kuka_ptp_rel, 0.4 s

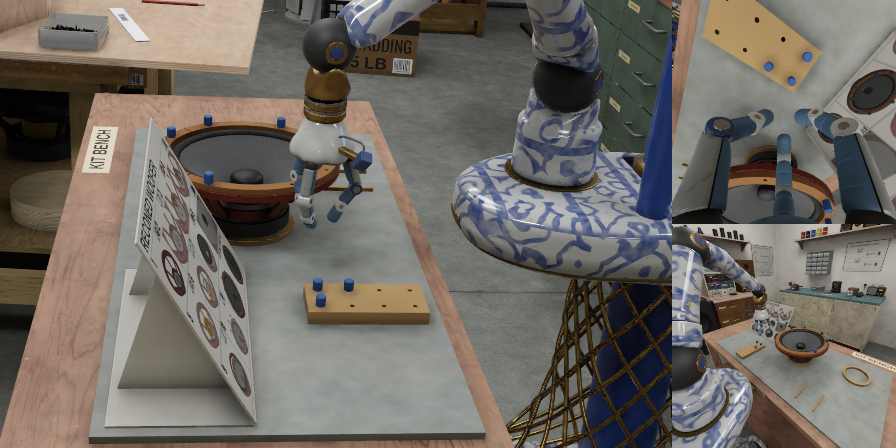R joints -53 34 -35 97 23 55 8, 484 222 142, 0 0 -100, 100 4 0, 29, tips 0 -22 147, 20 11 147, -19 11 147. Torso joints 579. Base. Camera 660 1609 796, -13 -89 -43, -99 11 7

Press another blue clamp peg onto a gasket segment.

PTP_REL {A1 0.73, A2 7.58, A3 4.63, A4 -0.26, A5 3.73, A6 -7.34, A7 0.62}
